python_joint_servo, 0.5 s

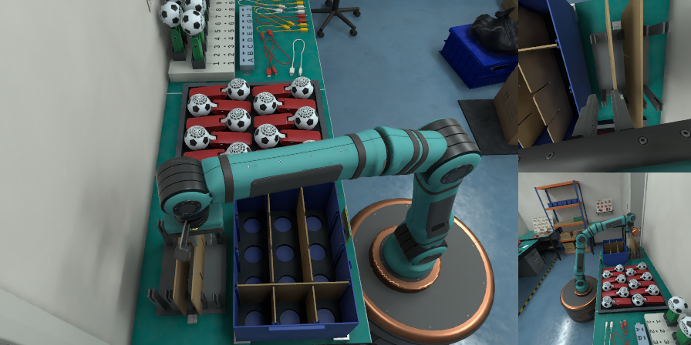R joints -18 12 72 0 96 98, 738 217 243, -1 0 -100, 99 16 -1, 20. Base. Camera 597 547 1014, 2 -55 -83, -100 -4 0
arm.servo_j([-0.309, 0.211, 1.262, 0.006, 1.675, 1.718])
arm.gripper.move(0.020)
base.move(0.000, 0.000, 0.000)

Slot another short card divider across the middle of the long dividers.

arm.servo_j([-0.295, 0.236, 1.228, -0.001, 1.673, 1.795])
